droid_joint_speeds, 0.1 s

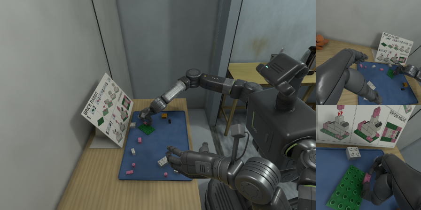R joints 103 40 -98 83 54 -84 97, 653 -295 15, 4 2 -100, 66 -75 2, 11, tips 18 28 107, 18 64 108, 6 45 63, -10 42 56, -22 41 51. L joints 86 54 -28 109 93 -77 75, 500 167 336, 0 -84 -54, -100 -3 4, 96, tips 15 12 123, 21 -106 124, 4 -106 125, -13 -107 122, -28 -104 102. Torso joints 165. Camera 597 504 789, -3 -78 -62, -99 8 -6

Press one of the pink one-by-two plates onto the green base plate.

[-0.04, 0.02, -0.01, 0.04, -0.03, 0.01, 0.04, 1.00, 0.000, 0.000, 0.000, 0.000, 0.000, 0.000, 0.000, 0.000, 0.000, 0.000, 0.000, 0.000, 0.000, 0.000, 0.000, 0.00, -0.01, 0.00, -0.01, 0.00, 0.00, 0.00, 0.00, 0.000, 0.000, 0.000, 0.000, 0.000, 0.000, 0.000, 0.000, 0.000, 0.000, 0.000, 0.000, 0.000, 0.000, 0.000, 0.000]
